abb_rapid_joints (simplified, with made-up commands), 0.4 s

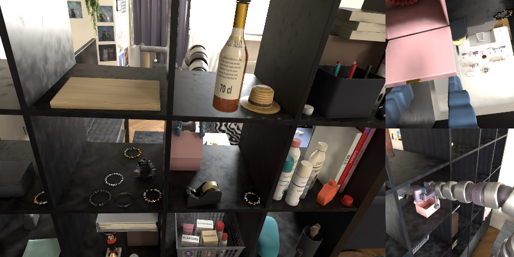R joints -47 -5 -6 30 18 2 -5, 429 409 172, 71 63 -32, -65 76 2, 71. Torso joints 61. Camera 1086 867 660, -69 -52 -51, -64 76 9
MoveAbsJ [-46.9,-5.1,-5.8,30.1,18.0,1.5,-5.1], v10, fine, tool0;
g_MoveTo 70.8;
Set_torso [61.4];

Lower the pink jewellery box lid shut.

MoveAbsJ [-44.7,-6.4,-7.6,29.4,22.3,7.2,-6.5], v150, fine, tool0;
g_MoveTo 71.0;
